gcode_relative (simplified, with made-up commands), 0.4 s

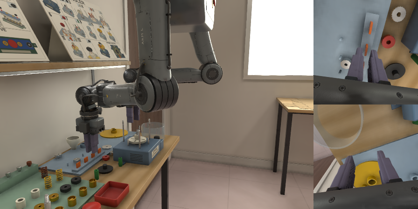R 282 -187 103, 0 0 -100, 18 98 0, 45. L 331 97 51, 0 0 -100, -100 1 0, 15. Base. Camera -174 819 383, 31 -93 -19, -95 -31 -1

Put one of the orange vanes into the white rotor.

T2 G91 G1 X-0.1 Y0.8 Z-13.1 A0.0 B0.0 C0.6 S0.0
